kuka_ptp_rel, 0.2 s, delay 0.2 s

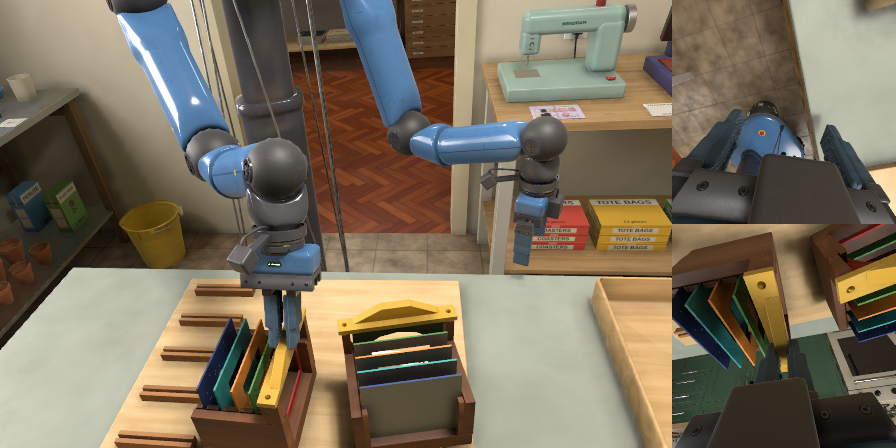R joints -20 42 73 -15 -98 -143, 698 -56 182, 35 -15 -92, 36 93 -1, 13. L joints 29 16 95 0 -110 16, 469 432 50, 0 0 -100, 71 -71 0, 94. Torso joints 731. Base. Camera 1178 -28 675, -82 10 -57, 19 98 -11

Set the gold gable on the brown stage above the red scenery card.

R: PTP_REL {A1 0.00, A2 -0.03, A3 0.08, A4 0.00, A5 -0.03, A6 -0.01}
R: GRIP(45.0)
L: PTP_REL {A1 0.00, A2 -0.03, A3 0.06, A4 0.00, A5 -0.02, A6 0.00}
